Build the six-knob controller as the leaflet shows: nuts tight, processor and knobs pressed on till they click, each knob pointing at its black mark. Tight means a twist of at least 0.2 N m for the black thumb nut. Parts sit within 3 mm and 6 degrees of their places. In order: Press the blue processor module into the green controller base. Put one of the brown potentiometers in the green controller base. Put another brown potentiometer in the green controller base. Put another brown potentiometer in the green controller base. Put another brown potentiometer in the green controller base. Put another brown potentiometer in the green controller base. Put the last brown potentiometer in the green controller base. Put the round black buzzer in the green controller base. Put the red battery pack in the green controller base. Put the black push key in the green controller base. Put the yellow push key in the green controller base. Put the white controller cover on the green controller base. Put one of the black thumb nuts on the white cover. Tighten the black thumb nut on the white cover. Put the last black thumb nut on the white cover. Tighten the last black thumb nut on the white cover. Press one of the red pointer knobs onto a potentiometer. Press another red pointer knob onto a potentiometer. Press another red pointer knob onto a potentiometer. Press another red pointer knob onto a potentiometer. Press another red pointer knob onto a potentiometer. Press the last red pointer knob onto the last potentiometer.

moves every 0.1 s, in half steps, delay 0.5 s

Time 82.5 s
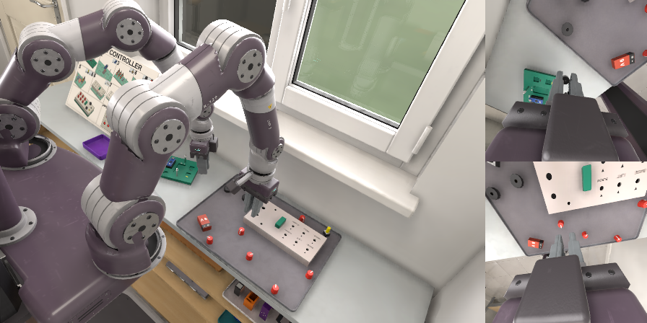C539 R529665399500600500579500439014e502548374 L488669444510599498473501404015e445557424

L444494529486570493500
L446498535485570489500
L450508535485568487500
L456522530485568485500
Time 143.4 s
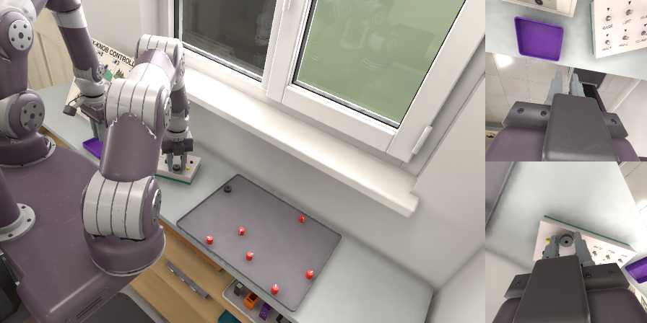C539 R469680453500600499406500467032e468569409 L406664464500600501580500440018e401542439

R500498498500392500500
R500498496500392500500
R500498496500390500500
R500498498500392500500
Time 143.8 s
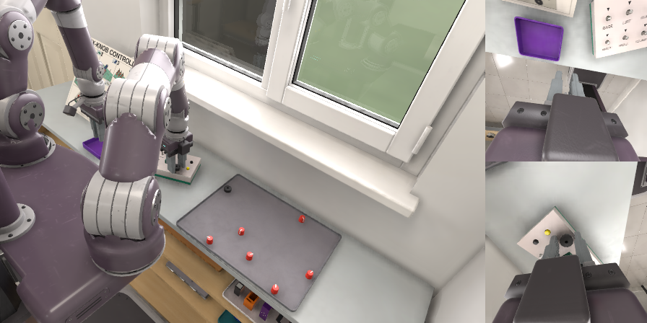C539 R469680453500600500451500413032e468569409 L406664464500600501580500440018e401542439

R500498498500392500500
R500500498500392500500
R502498498500390500500
R502498498500390500500
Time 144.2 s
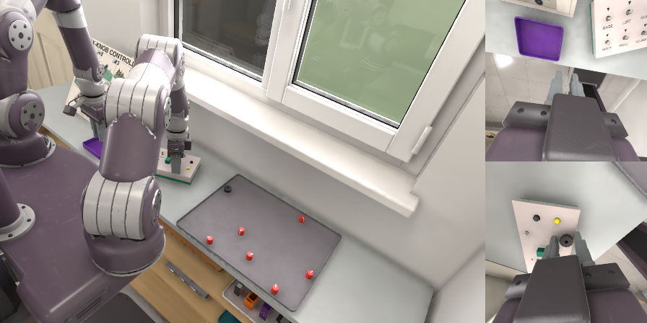C539 R469680452500600500520500402032e468568408 L406664464500600501580500440018e401542439

R500498498500392500500
R500500498500392498500
R500498498500392498500
R500498498500392500500
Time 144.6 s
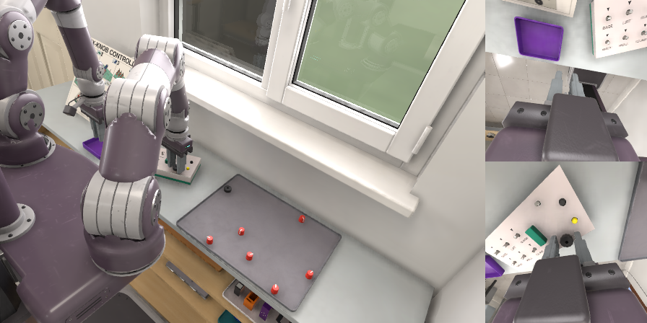C539 R469680453500600500585500448032e468569408 L406664464500600501580500440018e401542439

R500498498500392500500
R500498498500392500500
R500498498502392500500
R500498498502392500500
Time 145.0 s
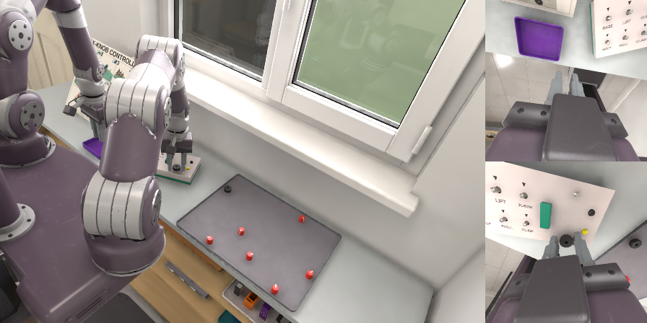C539 R469680453500600499593500536032e468569409 L406664464500600501580500440018e401542439

R500498496500398500500
R500498496500436500500
hold
R500498498500498500500
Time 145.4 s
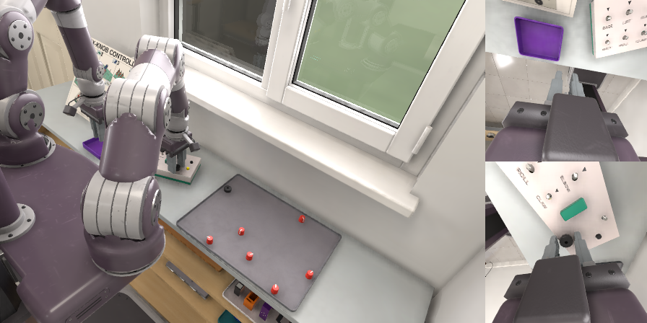C539 R469680453500600500537500593032e468569408 L406664464500600501580500440018e401542439

hold
hold
R500498498500500500467
hold
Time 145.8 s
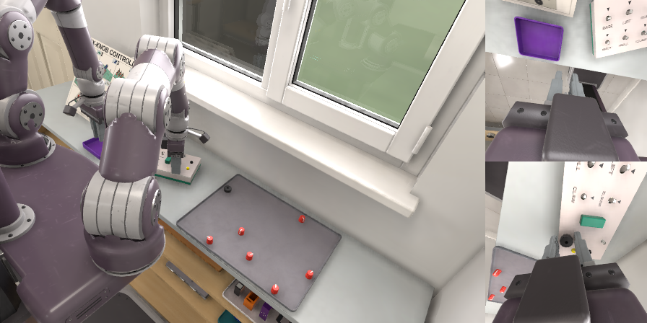C539 R469680452500600500489500599032e468569408 L406664464500600501580500440018e401542439

hold
hold
R500498498500508500500
R500498498500546500500
R500498498500586500500
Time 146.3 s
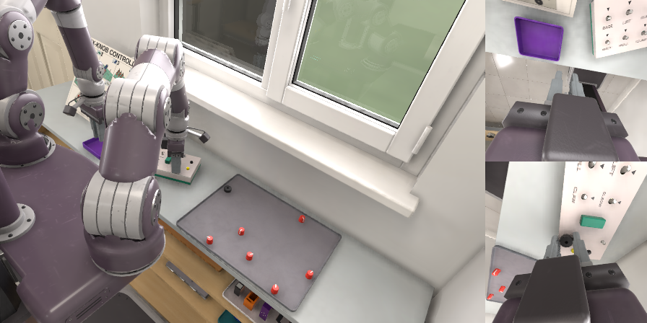C539 R469680452500600499489501599024e468569408 L406664464500600501580500440018e401542439

R500498498500604500500
R500498498500608500500
R500498498500608500500
R500498498500610500500
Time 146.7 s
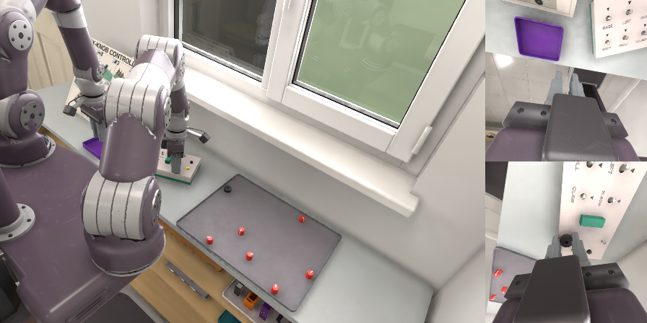C539 R469680452500600499504501600024e468569408 L406664464500600501580500440018e401542439

R500498498500608500500
R500498498500610500500
R500498498500608500500
R500498498500608500500
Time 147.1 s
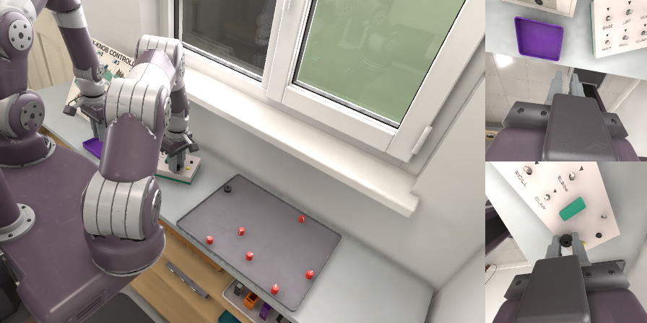C539 R469680453500600499567501574024e468569408 L406664464500600501580500440018e401542439

R500498498500608500500
R500498498500610500500
R500498498500608500500
R500498498500608500500
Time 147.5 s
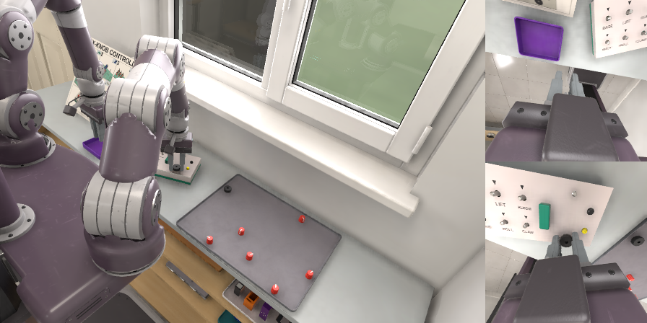C539 R469680453500600500600500491024e468569408 L406664464500600501580500440018e401542439

R500498498500608500500
R500498498500608500500
R500498498500608500500
R500498498500608500500
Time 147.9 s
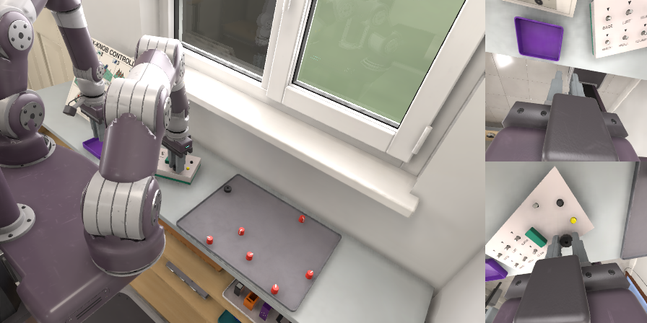C539 R469680453500600500562500421024e468569408 L406664464500600501580500440018e401542439

R500498498500608500500
R500498498500608500500
R500498498500608500500
R500498498500602500500
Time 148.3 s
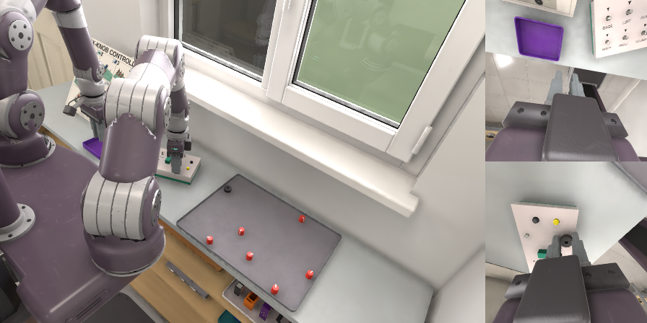C539 R469680452500600499485499401024e468569408 L406664464500600501580500440018e401542439

R500498498500564500500
R500498498500522500500
hold
hold
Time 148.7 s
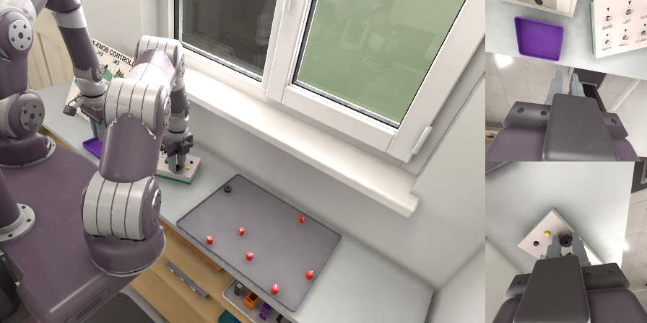C539 R469680452500600499424500435024e468569408 L406664464500600501580500440018e401542439

R500498498500500500515
R500498498500500500508
hold
hold
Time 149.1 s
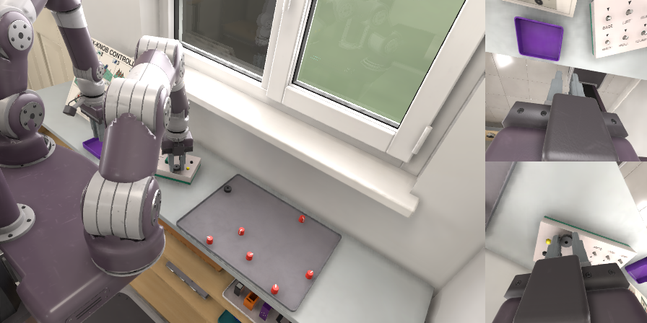C539 R469680452500600499405500469024e468569408 L406664464500600501580500440018e401542439

R500500498500492500500
R500498498500454500500
R500498498502414500500
R500498498502396500500
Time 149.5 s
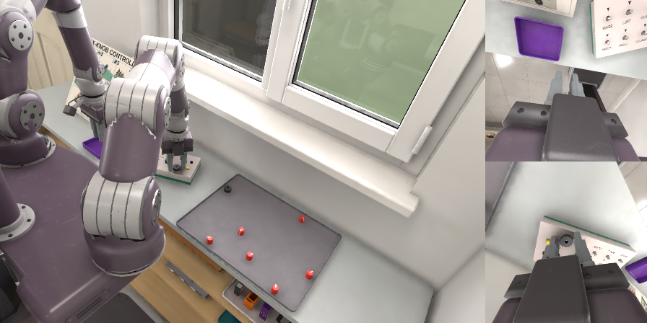C539 R469680453500600499405500469032e468569408 L406664464500600501580500440018e401542439

R500498496500392500500
R500498496500390500500
R500498498500390500500
R502498498500392500500
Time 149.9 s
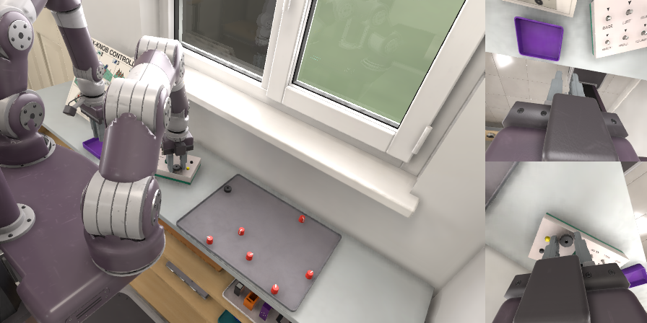C539 R469680453500600500420500440032e468569408 L406664464500600501580500440018e401542439

R500500498500392500500
R500500498500392500500
R500498498500390500500
R500498498500390500500
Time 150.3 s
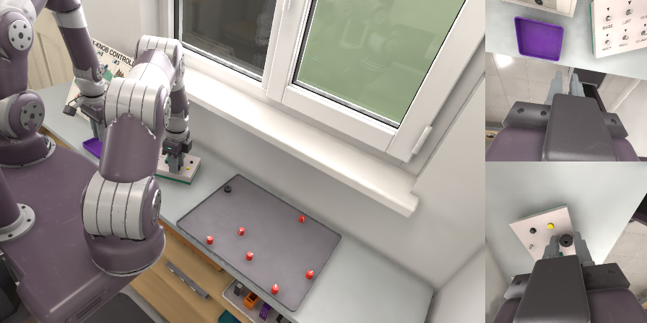C539 R469680453500600500489500401032e468569408 L406664464500600501580500440018e401542439

R500498498500392500500
R500498496500392500500
R502498498500392500500
R502498498500390498500
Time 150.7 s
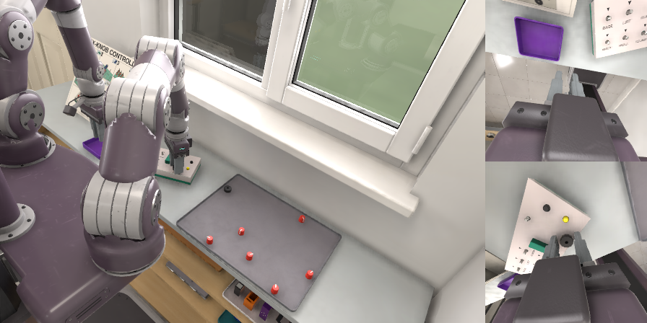C539 R469680453500600500557500418032e468569408 L406664464500600501580500440018e401542439

R500498498500392498500
R498498498500392500500
R500498498500392500500
R502498498500392500500
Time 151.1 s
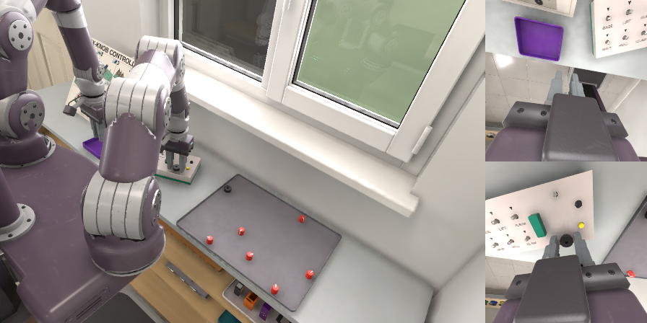C539 R469680453499600499600501496032e468569408 L406664464500600501580500440018e401542439

R500498498500392500500
R500498498500392500500
R500498496502400500500
R500498496502436500500
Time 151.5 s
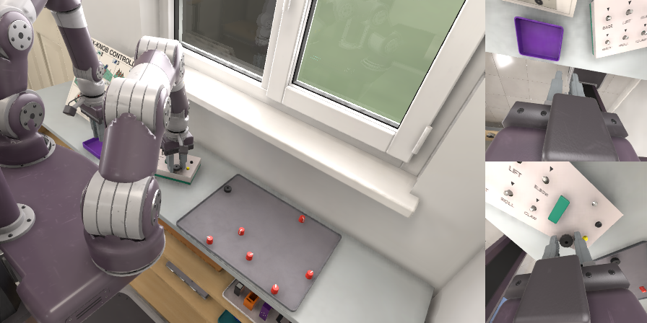C539 R469680453500600499571500570032e468569408 L406664464500600501580500440018e401542439

R500498498
hold
hold
R500498498500500500468
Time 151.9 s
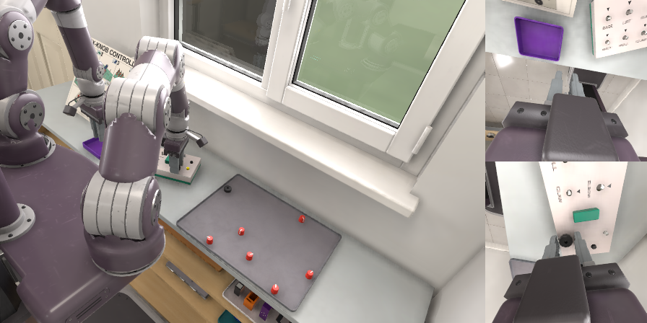C539 R469680453500600499500501600032e468569408 L406664464500600501580500440018e401542439

hold
hold
hold
R500498498500508500500
R500500498500546500500
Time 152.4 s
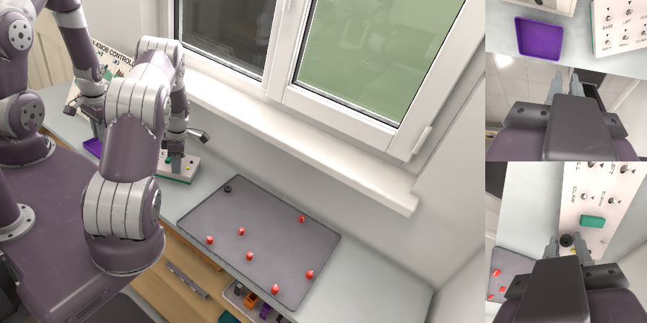C539 R469680453500600500490500600032e468569408 L406664464500600501580500440018e401542439

R500500498500586500500
R500500498500604500500
R500500498500608500500
R500500498500608500500
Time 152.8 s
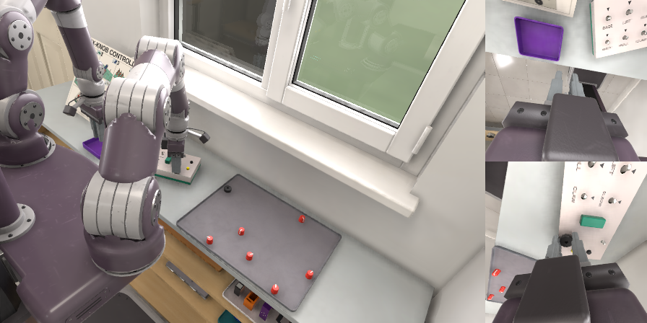C539 R469680453500600500491500600024e468569408 L406664464500600501580500440018e401542439

R500500498500608500500
R500500498500608500500
R500500498500608500500
R500500498500608500500
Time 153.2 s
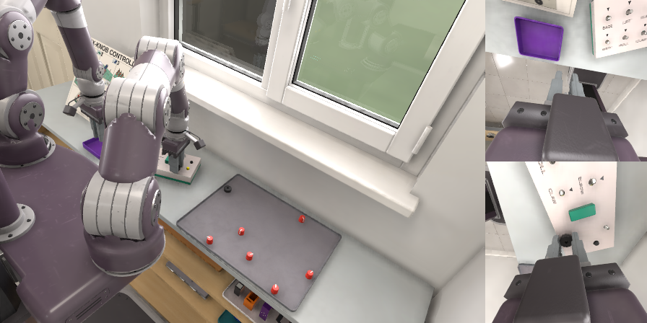C539 R469680452500600500552500586024e468569408 L406664464500600501580500440018e401542439

R500500498500608500500
R500500498502608500500
R500500498502608500500
R500500498500608500500
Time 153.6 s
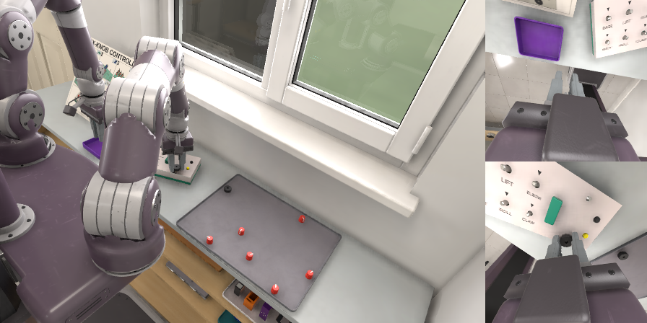C539 R469680452500600499598500521024e468569408 L406664464500600501580500440018e401542439

R500500498500610502500
R502500498500610500500
R502500498500608500500
R502500498502608500500
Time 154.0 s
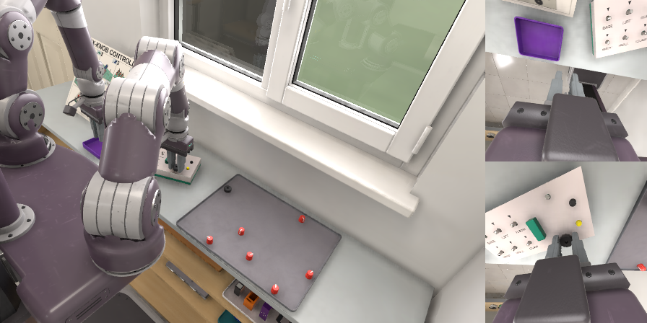C539 R469680452500600500583500444024e468569408 L406664464500600501580500440018e401542439

R502500498502610500500
R500500498500608500500
R500498498500608500500
R500498498500608500500
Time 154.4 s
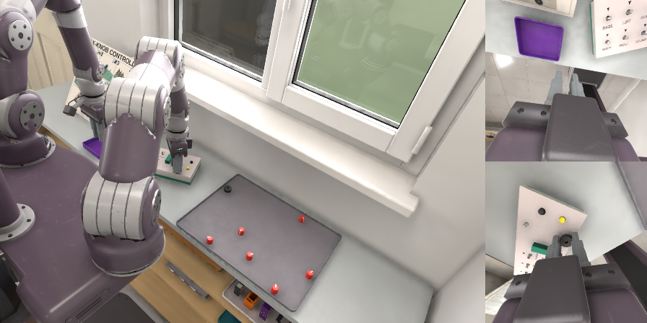C539 R469680452500600499525499403024e468569408 L406664464500600501580500440018e401542439

R500498498500602500500
R502498498500564500500
hold
hold
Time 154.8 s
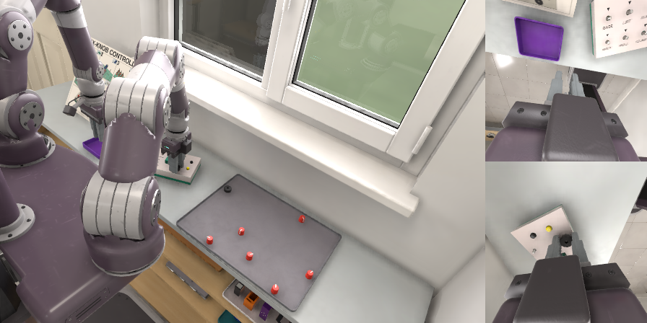C539 R469680453500600499447499415024e468569408 L406664464500600501580500440018e401542439

hold
R500498498500500500515
R500498498500500500509
hold
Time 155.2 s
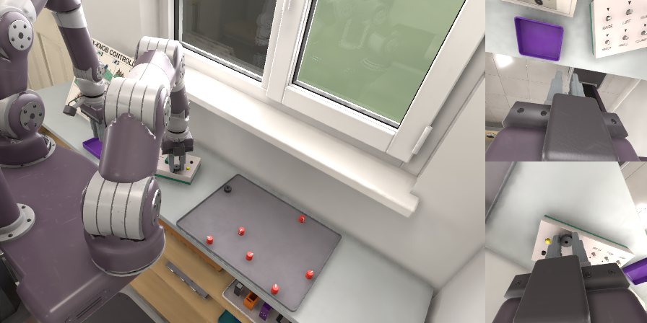C539 R469681453500600499405500469024e468569408 L406664464500600501580500440018e401542439

hold
R500498498500476500500
R500498498500432500500
R500500498500402500500
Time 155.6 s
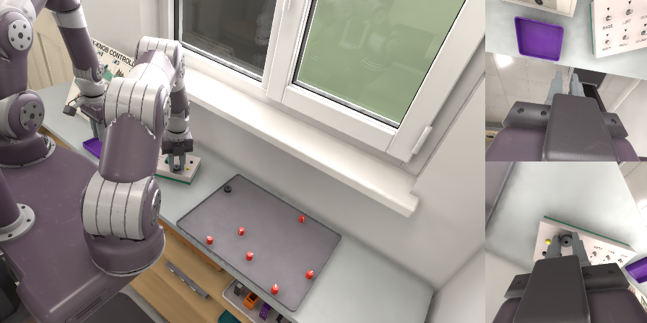C539 R469680453500600499405500469039e468569408 L406664464500600501580500440018e401542439

R500500496502392500500
R500498496502392500500
R502498498500392500500
R500498498500392500500
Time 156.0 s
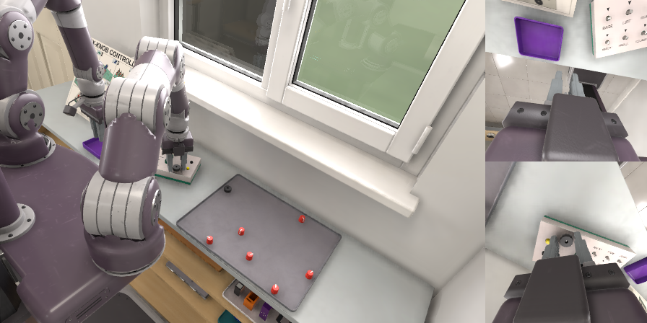C539 R469680453500600499410499456033e468570408 L406664464500600501580500440018e401542439

R500498498500392500500
R500498498500392500500
R500498498500392500500
R500498498500392500500e500496506 Le500500498
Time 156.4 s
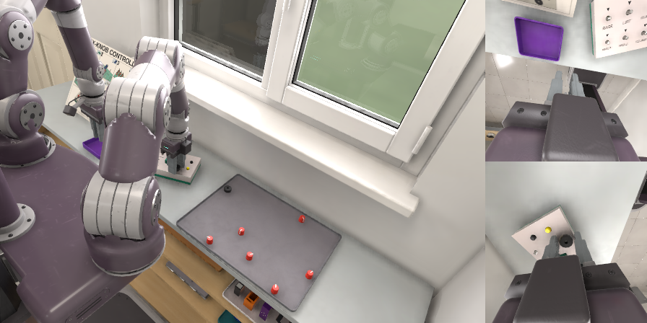C539 R469681452500600500469500405033e468569408 L406664464500600501580500440018e401542439

R500498498500392500500
R500500498500392500500
R500498498500392500500
R500498498500392500500
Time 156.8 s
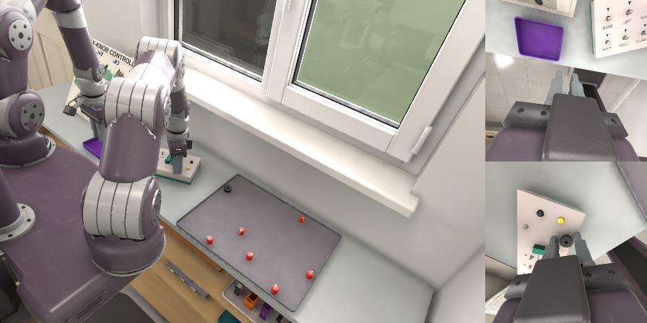C539 R469681453500600500548500412033e468569408 L406664464500600501580500440018e401542439

R500498498500392500500
R500498496500394500500
R500498496500392500500
R502498498502390500500
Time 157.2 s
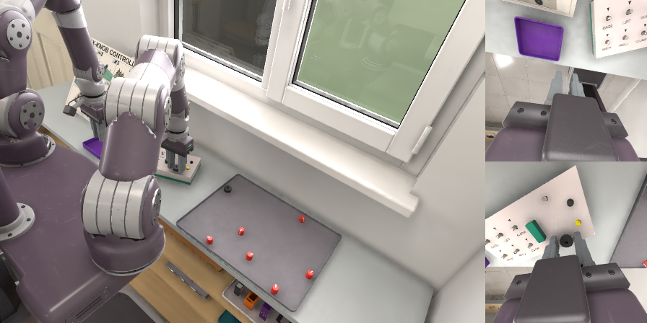C539 R469681453500600499597500474033e468569409 L406664464500600501580500440018e401542439

R502498498502392500500
R500498498500392500500
R500498498500392500500
R500498498500416500500
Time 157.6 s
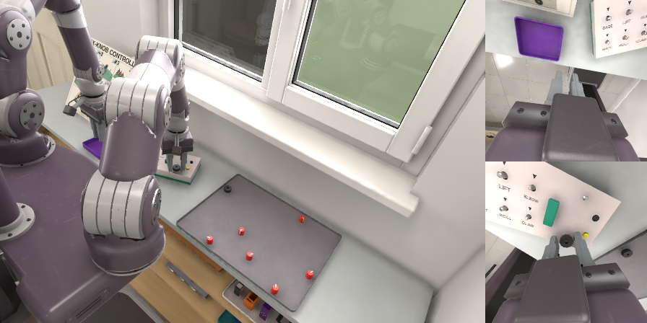C539 R469681453500600499585501552033e468569409 L406664464500600501580500440018e401542439

R500498498500460500500
hold
hold
R500498498502500500467
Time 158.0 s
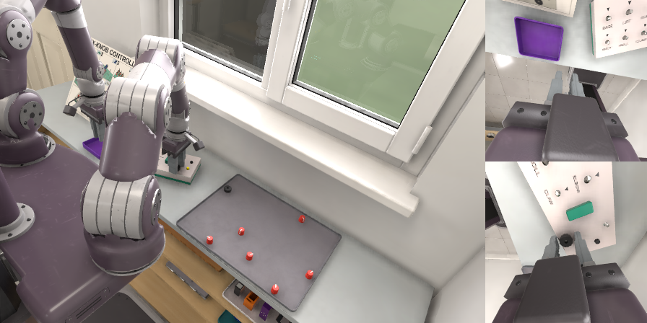C539 R469681453500600499520501598033e468569409 L406664464500600501580500440018e401542439

hold
hold
hold
hold
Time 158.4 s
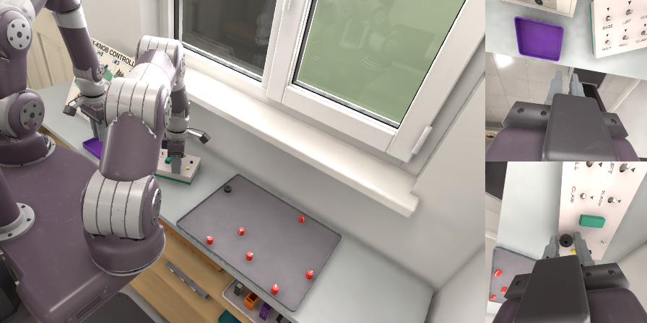C539 R469681453500600499492501600033e468569409 L406664464500600501580500440018e401542439

hold
hold
hold
R500498498500508500500
R500498498500544500500
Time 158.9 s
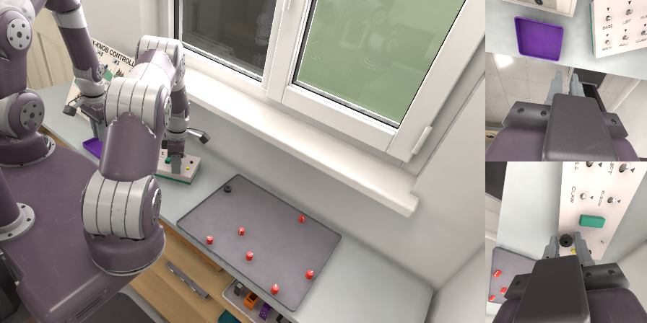C539 R469680453500600500492500600030e468569409 L406664464500600501580500440018e401542439

R500500498500582500500
R500498498500600500500
R500498498500602500500
R500498498500604500500
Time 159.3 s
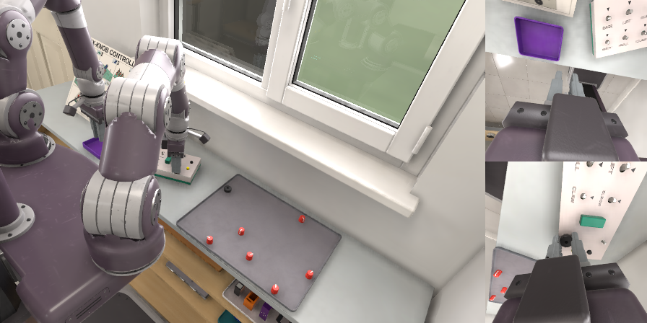C539 R469681453499600499494501600023e468569409 L406664464500600501580500440018e401542439

R500498498500604500500
R500498498500604500500
R500498498500604500500
R500498498500604500500
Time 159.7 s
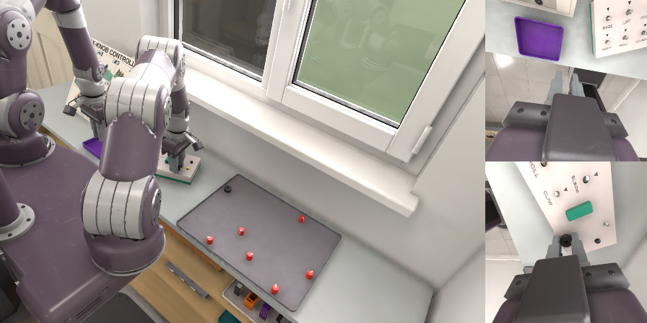C539 R469681453499600499559501581023e468569409 L406664464500600501580500440018e401542439

R500498498498604500500
R500498498498602500500
R500500498500604500500
R500498498500604500500
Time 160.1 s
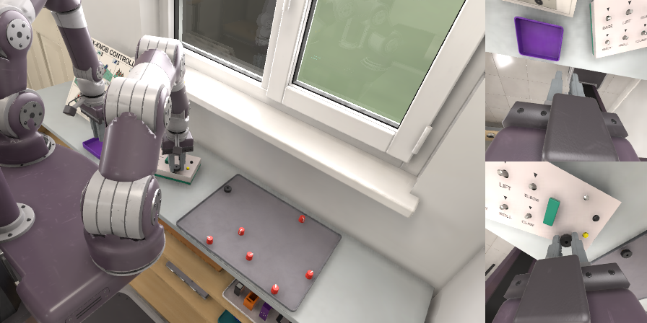C539 R469681453500600500599501516023e468569408 L406664464500600501580500440018e401542439

R500498498500604500500
R500498498500604500500
R500500498500604500500
R500500498500604500500
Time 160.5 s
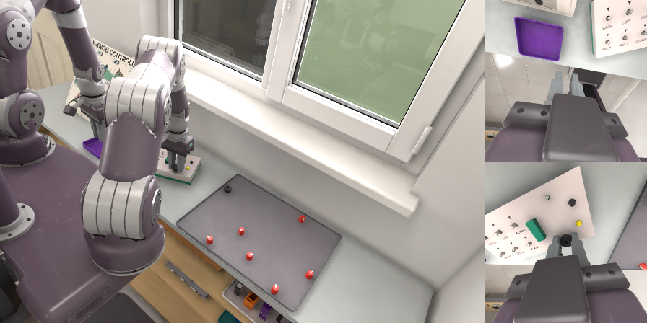C539 R469681453500600499582500443023e468569409 L406664464500600501580500440018e401542439

R500500498500604500500
R500500498500606500500
R500500498500600500500
R500500498500564500500
